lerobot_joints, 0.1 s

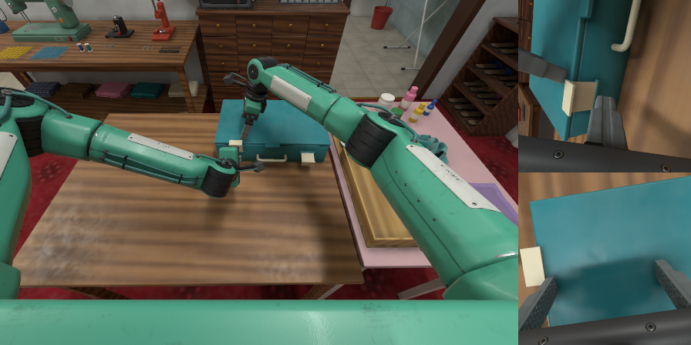R joints 76 2 -73 45 82 -79 -51, 753 55 115, -1 31 -95, 100 2 0, 110. L joints 88 29 -120 116 13 -69 24, 612 72 91, 81 -14 -57, -58 0 -82, 0. Torso joints 629. Base. Head 0 52. Camera 132 2 633, 62 0 -79, 0 -100 0
{"right_j1.pos": 75.7, "right_j2.pos": 1.6, "right_j3.pos": -73.2, "right_j4.pos": 45.3, "right_j5.pos": 82.5, "right_j6.pos": -79.2, "right_j7.pos": -50.9, "right_grip.pos": 100, "left_j1.pos": 88.0, "left_j2.pos": 28.5, "left_j3.pos": -120.3, "left_j4.pos": 115.5, "left_j5.pos": 12.8, "left_j6.pos": -68.8, "left_j7.pos": 24.3, "left_grip.pos": 0, "t1.pos": 628.7, "forward.pos": 0.0, "left.pos": 0.0, "turn_left.pos": 0.0, "pan.pos": 0.1, "tilt.pos": 51.6}

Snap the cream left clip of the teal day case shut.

{"right_j1.pos": 75.9, "right_j2.pos": 4.1, "right_j3.pos": -73.8, "right_j4.pos": 47.3, "right_j5.pos": 82.0, "right_j6.pos": -80.7, "right_j7.pos": -50.9, "right_grip.pos": 100, "left_j1.pos": 87.1, "left_j2.pos": 25.7, "left_j3.pos": -120.3, "left_j4.pos": 116.8, "left_j5.pos": 12.8, "left_j6.pos": -72.7, "left_j7.pos": 26.0, "left_grip.pos": 0, "t1.pos": 629.3, "forward.pos": 0.0, "left.pos": -0.2, "turn_left.pos": -0.1, "pan.pos": 0.0, "tilt.pos": 51.6}
